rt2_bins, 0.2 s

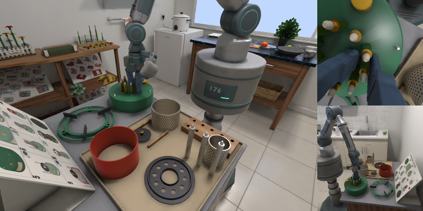R 348 -350 90, 0 1 -100, 16 99 0, 22. Base. Camera 917 19 454, -75 -35 -56, -43 90 2

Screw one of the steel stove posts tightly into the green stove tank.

0 128 128 130 128 128 128 174 128 128 128
